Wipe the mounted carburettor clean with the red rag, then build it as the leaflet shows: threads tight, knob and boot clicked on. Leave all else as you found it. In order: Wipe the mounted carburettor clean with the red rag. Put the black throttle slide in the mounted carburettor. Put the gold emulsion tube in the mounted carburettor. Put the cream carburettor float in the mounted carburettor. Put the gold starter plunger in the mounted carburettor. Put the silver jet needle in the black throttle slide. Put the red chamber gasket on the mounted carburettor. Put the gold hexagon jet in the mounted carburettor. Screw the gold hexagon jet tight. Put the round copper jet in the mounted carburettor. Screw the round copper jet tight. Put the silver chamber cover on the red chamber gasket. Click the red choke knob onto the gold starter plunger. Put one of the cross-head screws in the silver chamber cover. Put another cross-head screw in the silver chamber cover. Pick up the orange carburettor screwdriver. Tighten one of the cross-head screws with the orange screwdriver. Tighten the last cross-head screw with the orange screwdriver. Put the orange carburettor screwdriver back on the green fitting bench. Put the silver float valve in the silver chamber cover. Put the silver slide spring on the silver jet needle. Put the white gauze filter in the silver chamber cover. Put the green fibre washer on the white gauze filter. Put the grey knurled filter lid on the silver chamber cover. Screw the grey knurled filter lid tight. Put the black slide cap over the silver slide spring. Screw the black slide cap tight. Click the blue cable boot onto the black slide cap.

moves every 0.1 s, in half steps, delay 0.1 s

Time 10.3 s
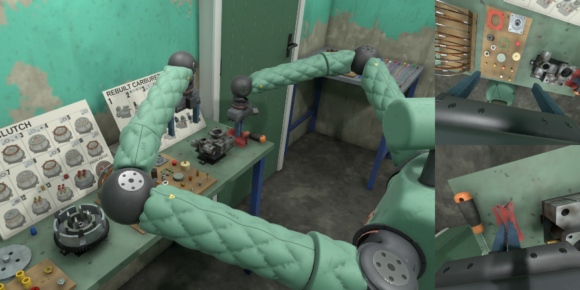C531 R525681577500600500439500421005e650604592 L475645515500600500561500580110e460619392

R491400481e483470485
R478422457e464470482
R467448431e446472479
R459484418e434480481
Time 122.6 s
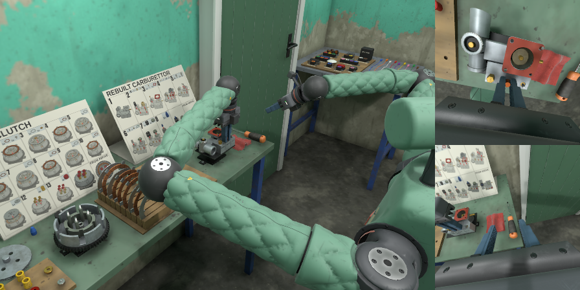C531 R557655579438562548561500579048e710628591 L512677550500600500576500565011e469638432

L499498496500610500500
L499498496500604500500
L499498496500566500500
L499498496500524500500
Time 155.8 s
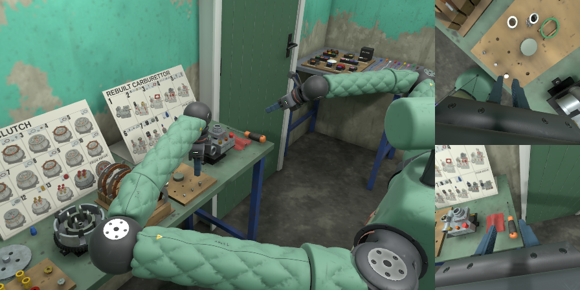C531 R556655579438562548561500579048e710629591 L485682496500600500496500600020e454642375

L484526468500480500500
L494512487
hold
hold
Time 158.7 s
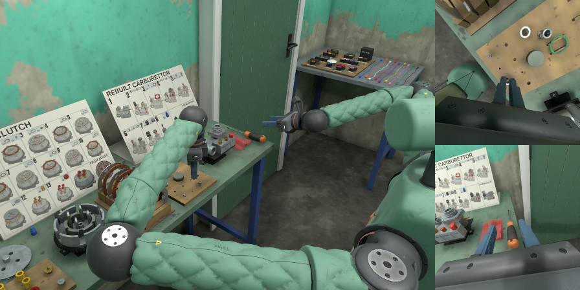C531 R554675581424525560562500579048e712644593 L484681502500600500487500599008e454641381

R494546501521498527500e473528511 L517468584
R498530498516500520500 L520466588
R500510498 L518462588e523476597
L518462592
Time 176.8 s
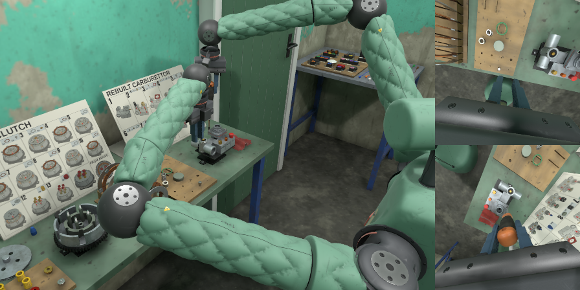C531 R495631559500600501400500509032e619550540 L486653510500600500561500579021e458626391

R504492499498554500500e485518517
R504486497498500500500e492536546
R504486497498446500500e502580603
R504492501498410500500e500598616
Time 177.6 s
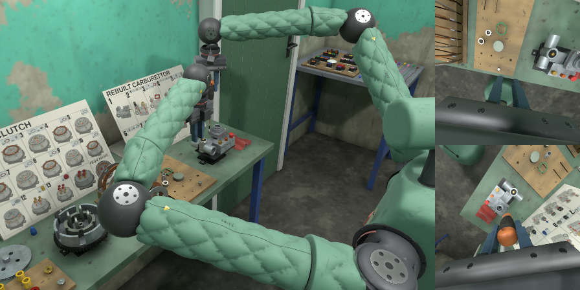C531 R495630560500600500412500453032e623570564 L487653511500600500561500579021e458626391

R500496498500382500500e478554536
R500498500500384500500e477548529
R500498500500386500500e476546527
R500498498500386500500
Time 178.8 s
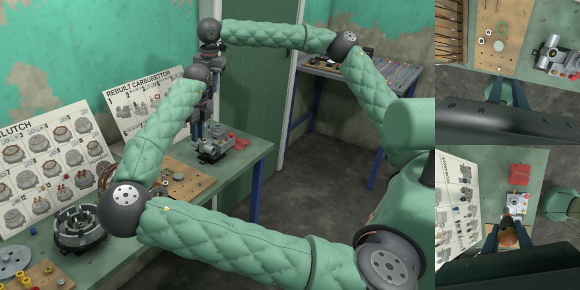C531 R494630560500600500599500485032e619592578 L486653511500600500561500579021e458626391

R501496496500388500500
R503494495500388502500e478536512
R504498497500388500500e479534510
R504498497500388500500
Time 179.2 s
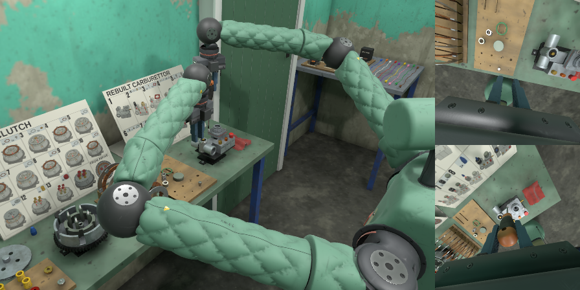C531 R495629559500600500576500565032e617598581 L487653511500600500561500579021e458626391

R502498498500392500500e479536508
R502498498500424500500
R501494496500470500500
hold
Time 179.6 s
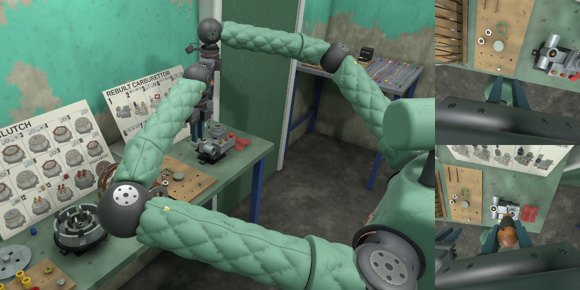C531 R495630560500600500522500598032e616602583 L487653511500600500561500579021e458626391

hold
hold
hold
R502508500
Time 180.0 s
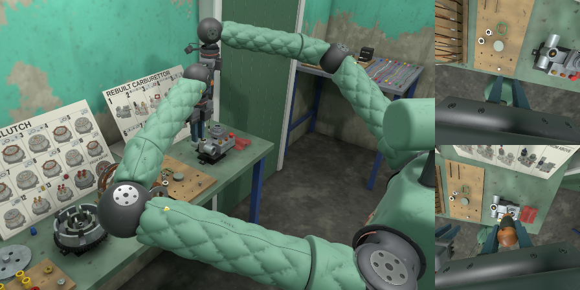C531 R495629559500600500521500598032e616602583 L487653511500600500561500579021e458626391

R504516501500508502500
R504512501500546502500e494502499
R502506498500590500500e492488491
R499506496500610498500e490482488
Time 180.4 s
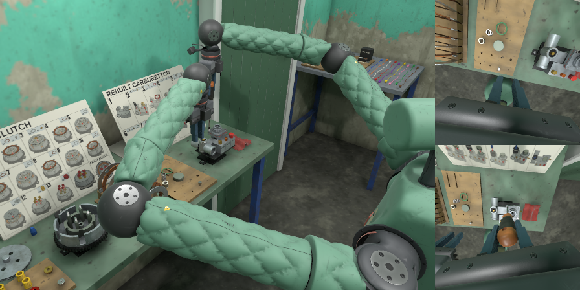C531 R495631560499600500553501585032e618600583 L487653511500600500561500579021e458626391

R499506496500612498500
R500506498500614500500e490482488
R500506498500614500500e491478485
R500506498500614500500e491478485
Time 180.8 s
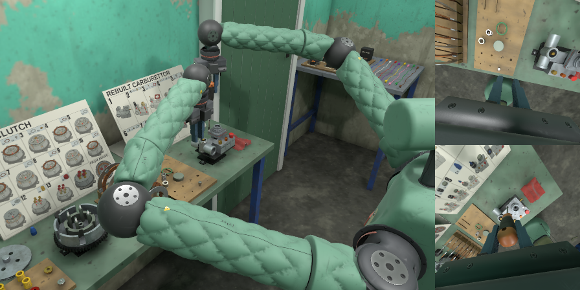C531 R495631560500600500599500516032e619594580 L487653511500600500561500579021e458626391

R500506498500614500500
R500506498500614500500e491478483
R500506498500614500500
R500506498500614500500e490474479
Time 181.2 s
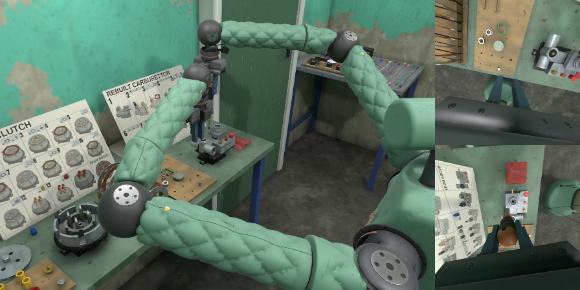C531 R495631560500600500578500437032e620588576 L487653511500600500561500579021e458626391

R500506500500616500500
R502506498500616500500e490474477
R502506500500616500500
R502506500500616500500e487470474
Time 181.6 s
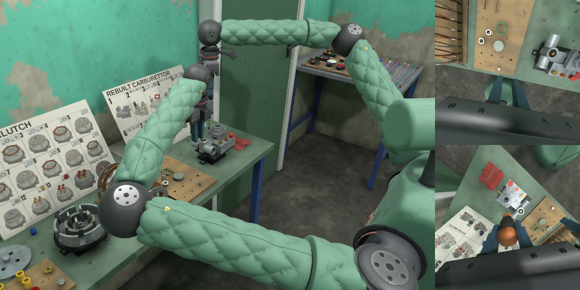C531 R495631560500600500502500400032e622580572 L487653511500600500561500579021e458626391

R502506500500616500500
R502506498500620500500e484468468
R502506498500620500500e482466465
R502506498500618498500e479466463
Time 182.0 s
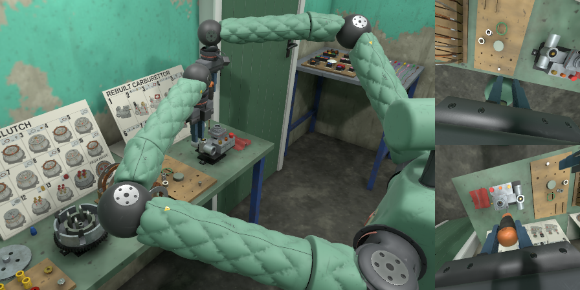C531 R495631560499600500425500434032e622571565 L487653511500600500561500579021e458626391

R502506500500620500500e479466459
R502506500500618500500e479468459
R502506500500620500500e476466454
R502502500500602500500
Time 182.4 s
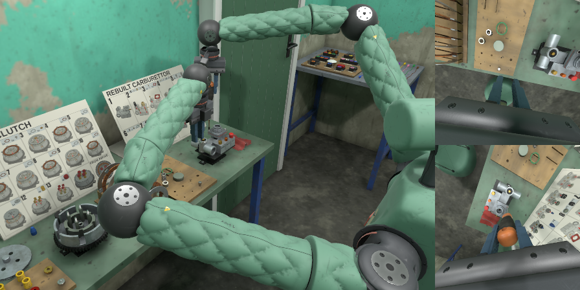C531 R495631560500600500401500517032e622561555 L487653511500600500561500579021e458626391

R502492498500558500500e481496485
R502486498502500500500e486526523
R504486499500442500500e488548547
R504492501500402500500e487556553 L504496499
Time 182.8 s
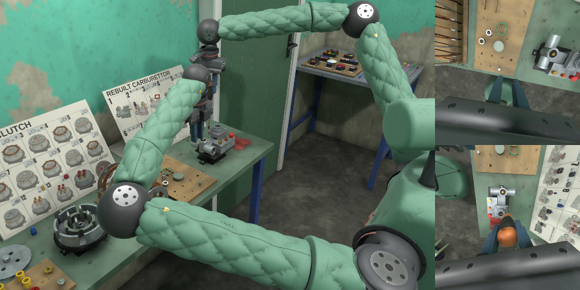C531 R494630560500600500402500522032e622563557 L486653511500600500561500579021e458626391

R504496499500388500500e484556548
R502496498500382500500e481556544
R502498498500380500500e479556540
R502498498500380500500e478554536
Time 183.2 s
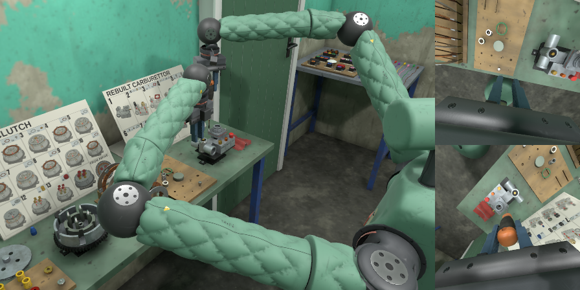C531 R495630560500600500420500440032e622573566 L486653511500600500561500579021e458626391

R501498496500384500500
R501496496500388500500e477548529
R502498498500386500500e476542523
R502496498500386500500
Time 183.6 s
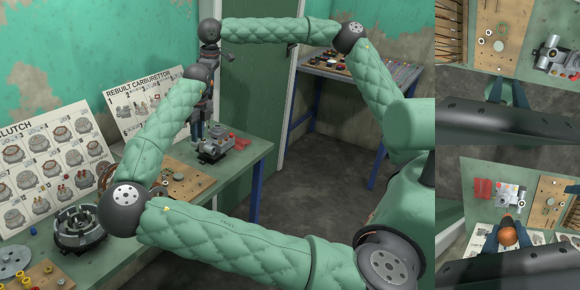C531 R494630560500600500495500400032e621581572 L487653511500600500561500579021e458626391

R502498498500394500500e478530512
R502498498500398500500
R503496495502398500500e478530512
R504498497502392500500e478538516
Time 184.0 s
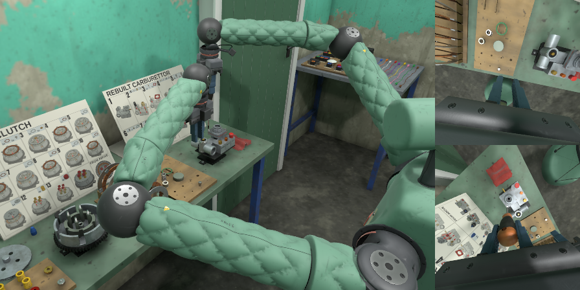C531 R495630560500600500567500426032e621587576 L487653511500600500561500579021e458626391

R501496496500390500500e476538514
R502498498500388500500
R502496498500386500500e478540514
R504498499500388500500
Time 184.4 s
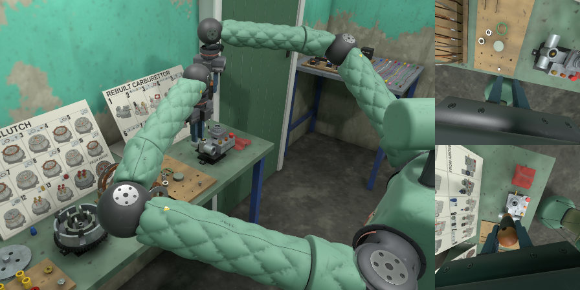C531 R495630559500600500600500501032e619594579 L486653511500600500561500579021e458626391

R504496499500386500500e480536512
R502498500500386500500
R502496498500386500500e477534508
R502498498500386500500
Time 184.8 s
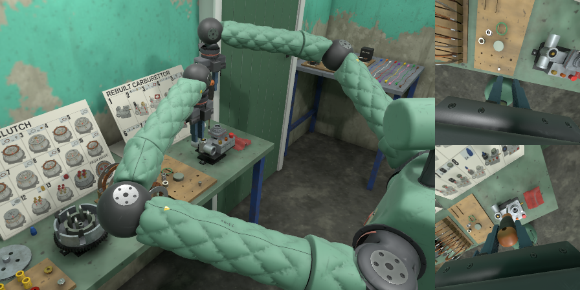C531 R495630560500600500566500575032e617600582 L487653511500600500561500579021e458626391

R502496498500396500500e479530506
R502498498500438500500
R502496498500480500500
hold
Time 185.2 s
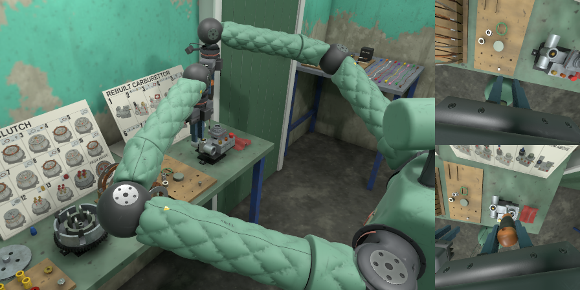C531 R495630560500600500522500598032e616603583 L487653511500600500561500579021e458626391

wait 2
R502498498
R502506498
R500514500500508502500
R500510500500546500500e491502497
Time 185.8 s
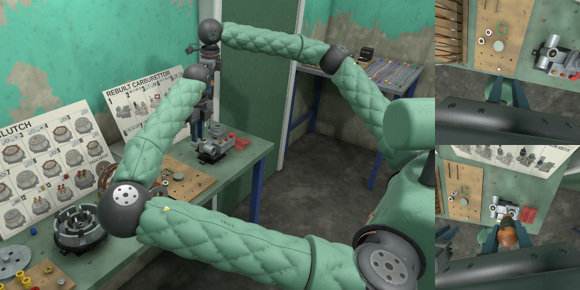C531 R495631560500600500523500597032e617604584 L487653511500600500561500579021e458626391

R502508498500590500500e492488491
R502506498502610500500e494484489
R502506498500612500500e492484489
R502506498500614498500
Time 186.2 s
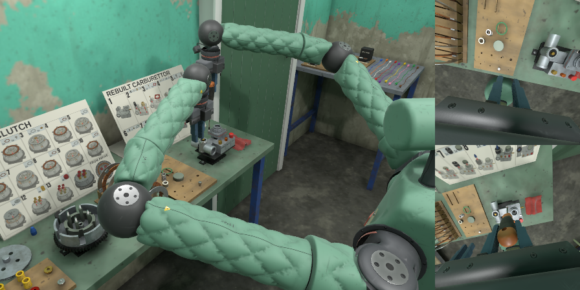C531 R495631560499600500577501564032e618599582 L487653511500600500561500579021e458626391

R501506496500616498500e492480487
R501506496500616500500
R501506496500616500500e491476483
R501506496500614498500
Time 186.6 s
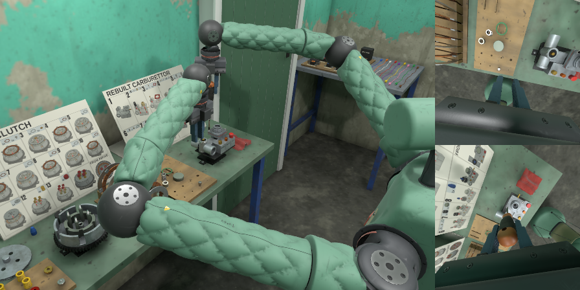C531 R495631560499600500599501484032e620592579 L487653511500600500561500579021e458626391

R499506496500614498500e489476482
R500506498500616498500
R502506498500614500500e488476480
R502506498500612500500e490474477
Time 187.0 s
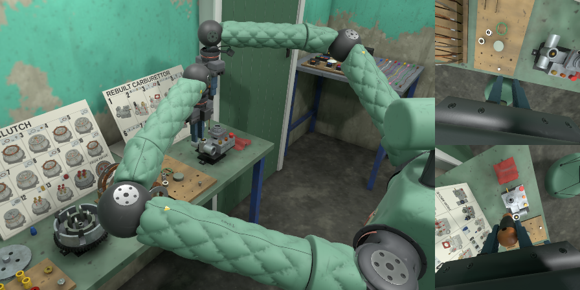C531 R495631559500600500553501415032e621585575 L487653511500600500561500579021e458626391

R500506498500616500500e488472476
R500506498498616498500e483472475
R500506498498616500500
R499506496500616500500e485474472
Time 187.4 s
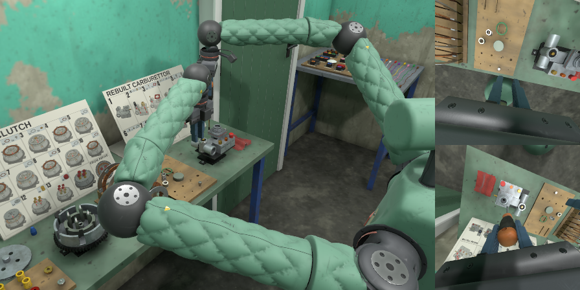C531 R495631560500600500471500404032e622577570 L487653511500600500561500579021e458626391

R500506498500618500500e482468469
R500506498498620500500e484468466
R500506498498620500500
R500506498500620500500e481470463
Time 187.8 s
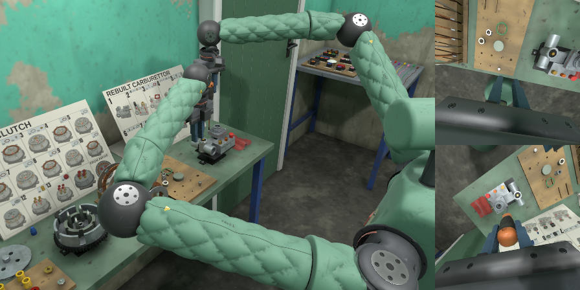C531 R494632560500600500408500461032e622568562 L487653511500600500561500579021e458626391

R502506500500622502500e480464457
R502502500500604502500
R502494500500560500500
R502486500500508500500e485522517
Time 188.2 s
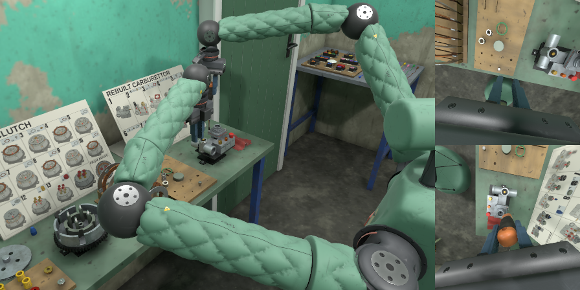C531 R494632560500600500408500539032e621561554 L486653511500600500561500579021e458626391

R502486500500448502500
R504492499500404502500
R506496497500384500500e484556546
R504496497500382500500
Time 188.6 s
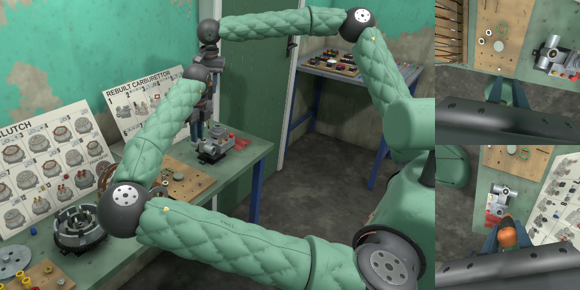C531 R494630560499600500400500493032e622570564 L486653511500600500561500579021e458626391

R501496496500382500500e480552536
R504498497500382500500
R504496497502384500500e479546528
R504498497502390500500
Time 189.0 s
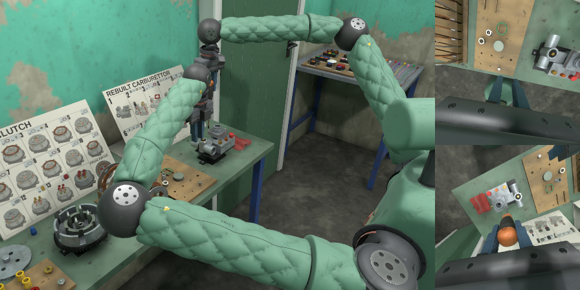C531 R495630560499600500442500418032e622579571 L486653511500600500561500579021e458626391

R503498495500396500500e477542520
R504498497500402498500e478536516
R502496500500400500500e479524510
R502496498500394500500e480528512
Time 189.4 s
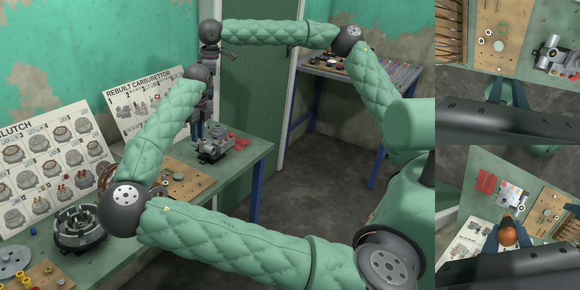C531 R495630559500600500516500401032e621584575 L486653511500600500561500579021e458626391

R504498497502388500500e478538516
R502498500502388500500e478542516
R502498500500388500500e478542516
R502498500500386500500e478542516
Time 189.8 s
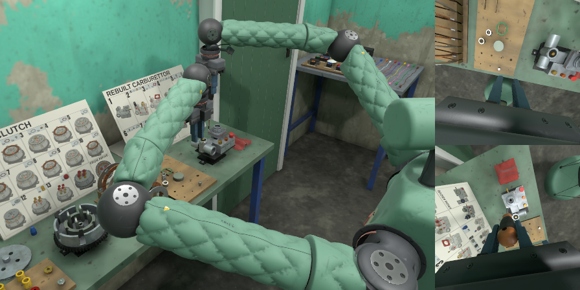C531 R495630560500600500584500446032e620591578 L486653511500600500561500579021e458626391

R502496500500388500500e478540514
R502496498500388500500e478538512
R502498498500388500500
R502496500500386500500e477536510
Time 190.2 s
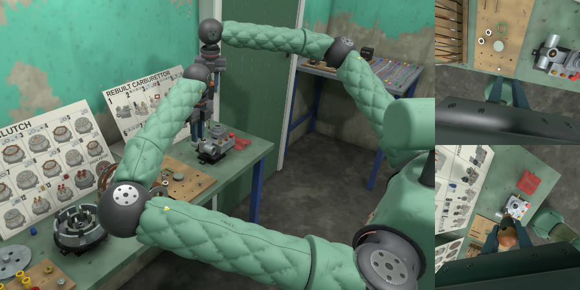C531 R495630560500600500596500528032e618598582 L487653511500600500561500579021e458626391

R500498500500388500500
R500496498500386500500e477532506
R500498498500392500500
R500496498500430500500
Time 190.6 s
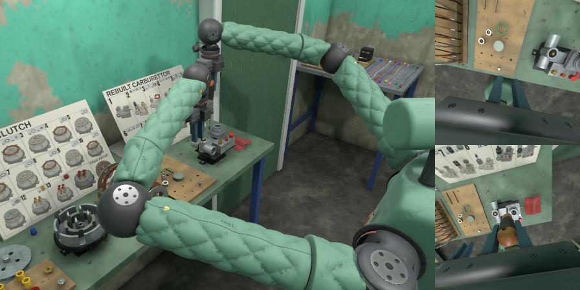C531 R495630560500600500543500590032e616604584 L486653511500600500561500579021e458626391

R502498498500472500500
hold
hold
hold
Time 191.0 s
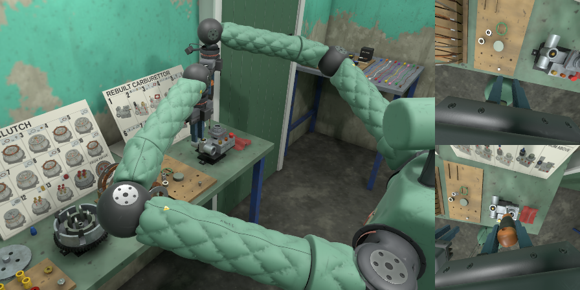C531 R495630560500600500523500597032e616605584 L487653511500600500561500579021e458626391

hold
R500506498e489506498
R500514498500506500500
R502510500500546500500
